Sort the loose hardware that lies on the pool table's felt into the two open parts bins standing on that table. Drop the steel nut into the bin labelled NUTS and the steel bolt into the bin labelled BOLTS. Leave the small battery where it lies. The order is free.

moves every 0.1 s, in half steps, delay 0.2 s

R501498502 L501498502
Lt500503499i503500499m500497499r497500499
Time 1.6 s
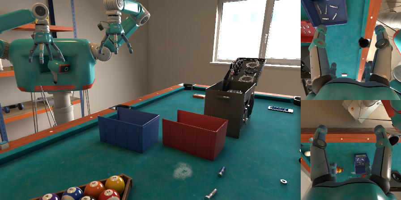C516 R378522497500600500598500518126t500427623i572500623m500572623r428500623e316495470 L460512501500600500402500482126t500573623i573500623m500427623r427500623e486462569

Lt500512494i512500494m500488494r488500494
L498496501t500523485i523500485m500477485r477500485
Lt500527480i528500479m500472479r472500479
Lt500521482i523500480m500477480r477500480
hold
Lt500505494
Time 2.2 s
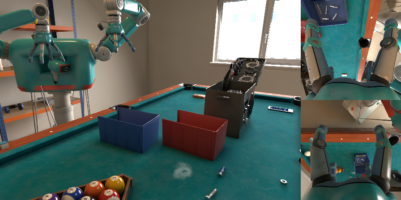C516 R378522497500600500598500518126t500427623i572500623m500572623r428500623e316495470 L460511500500600500402500482126t500597608i596500609m500404609r404500609e486462569

hold
Lt500501499i500500499m500500499r500500499
R501492497501502497500e491490499 L508498499497498499500t500496504i496500504m500504504r504500504
R505482491507506495500e482480499 L521500493491492495500r503500503
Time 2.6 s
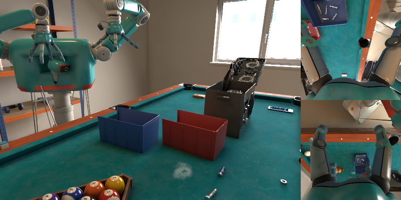C516 R378522497500600500598500518126t500427623i572500623m500572623r428500623e316495470 L460511500501600500402500482126t500604600i603500602m500397602r397500602e486462569

R510470483511512491500e478470500 L533500486488488492500t500497503i499500501m500501501r501500501
R515460479516516487500e477468501 L541500483485486491500t500502498
R519454473519520483500e478476500 L544500482485484491500t500503497r497500497
R522450469521522483500e482490499 L546500481484484492500t500501499i507500493m500493493r493500493
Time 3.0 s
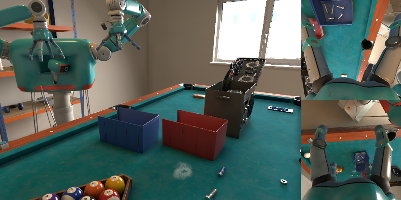C516 R380517494506600508599493509126t500427623i572500623m500572623r428500623e312490470 L466512497506600492403503474126t500599605i598500607m500402607r402500607e488464570

R524448469522522480500 L548500480483484490500t500496502
R522448469522522480500 L546502481483484490500t500495503
R522448469523522482500 L544500480485484489500t500497503i498500503m500502503r504500504
R522448469523522482500 L544500482485484489500t500492508i486500513m500514513r515500514
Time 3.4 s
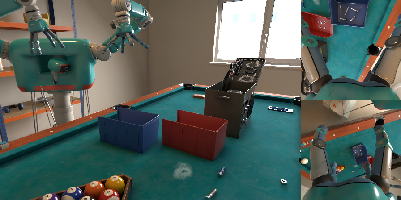C516 R386506487522595521597479491126t500427623i572500623m500572623r428500623e309488469 L477512493514597481408506462126t500598606i603500602m500397602r397500601e491467572

R523448471521522483500 L546500481483484490500t500499501i496500504m500504504r503500503
R523448471521522483500 L546500481483484490500i497500502m500503502
R523448471522522480500 L544500482484482492500i501500498r493500493
R522450469522522480500 L544500480484484492500t500501498r494500494
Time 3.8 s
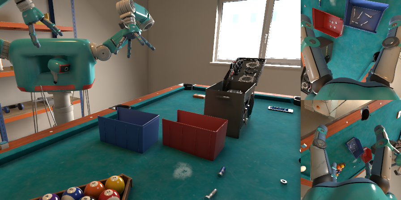C516 R391495481539587532591470471126t500427623i572500623m500572623r428500623e309487470 L487513488524593472413508450126t500594609i596500609m500404609r406500610e492470573

R522450469523522482500 L545500479485484489500
R523450471521522483500 L546502481485484489500t500501499i500500501m500500501r493500492
R523448471520522481500 L544500482483484490500t500492506i488500509m500513509r504500504
R523448471522524480500 L544500482483484490500t500501500i501500499m500500499r502500501
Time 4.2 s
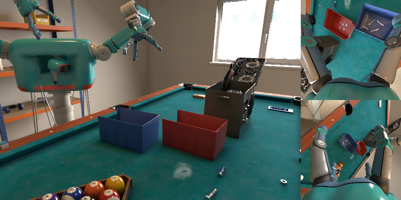C516 R397484474555574538580465451126t500427623i572500623m500572623r428500623e310487470 L497513483534587465421507439126t500595607i595500609m500404608r402500607e493471573

R523448471523522482500 L546500481483484490500t500501499m500499498r502500501
R522450469523522482500 L546500481485484491500
R522452474521522483500 L544500482485484491500m500496497
R521456476519520483500 L544500480483482490500
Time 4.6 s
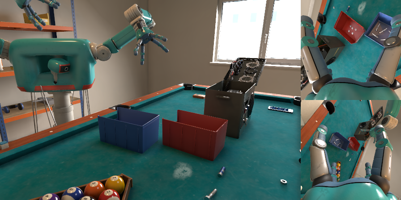C516 R402473467571559538565465432126t500427623i572500623m500572623r428500623e311486471 L508514479545580460429504430126t500595607i595500609m500407610r407500611e494471572

R516462481516516487500 L540500481485484491500
R511472485511512489500 L535500486488488492500
R507482491506508493500 L522500491491494495500
L508498499
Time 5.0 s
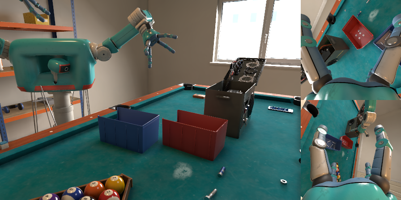C516 R406465462581547535553469421126t500427623i572500623m500572623r428500623e313485471 L517514474555572457438501422126t500596607i595500608m500404608r407500611e492469570

hold
hold
hold
hold
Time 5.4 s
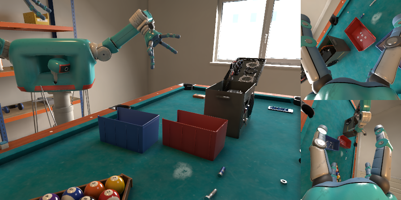C516 R407465462582545535551469420126t500427623i572500623m500572623r428500623e313485471 L518514474556571457438500421126t500596607i595500608m500404608r407500612e492470570

hold
R500496504 L499496503500498500500
L499494503
hold
R499496503
hold
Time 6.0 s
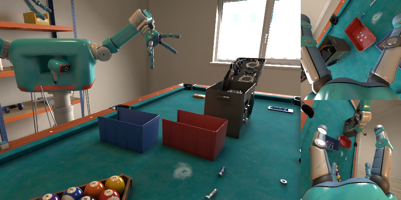C516 R407465462582545535551469420126t500427623i572500623m500572623r428500623e313485471 L518514474556571457439500421126t500596607i595500608m500404608r407500612e492469569

R499498503 L499498503
R499504503e504512498 L499504503e503510501
R500514500e504522498 L501514502e500518500
R500526500e503530497 L500526500e498524501
R500534500e500538496 L500534500e497532499
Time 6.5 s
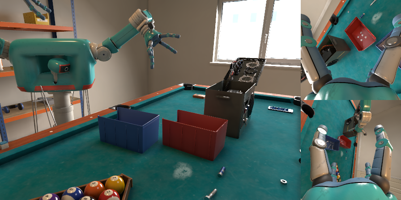C516 R407465462582545535551469420126t500427623i572500623m500572623r428500623e313487471 L518515474556571457439500421126t500596607i595500608m500404608r407500612e492471569

R501542502e500548494 L498544501e500540500
R501550502e496554491 L498552501e502544499
R500550500e496552491 L501550502e502544499
R498542501e497546493 L500540500e503546501
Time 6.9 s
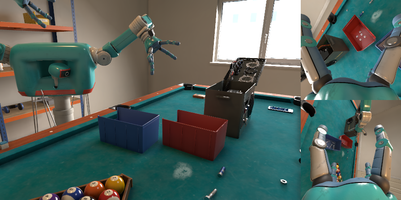C516 R407474462582545535551469420126t500427623i572500623m500572623r428500623e313497470 L518524474556571457439500421126t500596607i595500608m500404608r407500612e492479569

R499540503e500546494 L499542503e504548500
R499540503e500546494 L499542503e506548500
R501538502502500499500e500544494 L501538502e506548500
R500538500e500544494 L500538500e506548500
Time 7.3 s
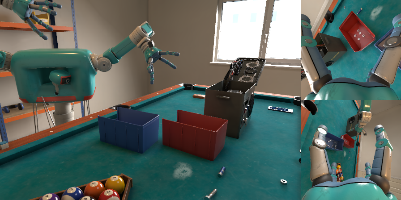C516 R407485462582545535551469420126t500427623i572500623m500572623r428500623e312507468 L518535474556571457439500421126t500596607i595500608m500404608r407500612e493490569

R499538503e500542494 L498536501e506548500
R499538503e500544494 L501538502e508550499
R501536502e501542493 L501536502e508552499
R501538502e501542493 L498538501e508554499
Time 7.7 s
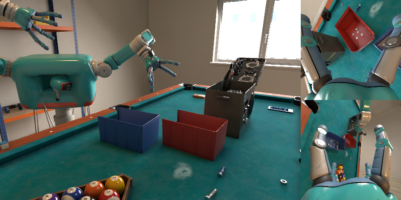C516 R407494461582545535551469420126t500427623i572500623m500572623r428500623e312517466 L518543474556571457439500421126t500596607i595500608m500404608r407500612e494500569

R499542503e499546492 L498542501e511560500
R499544503e498548490 L499544503e514564498
R499538503e501544491 L501538502e514562498
R499536503e501542491 L499536503e514564498
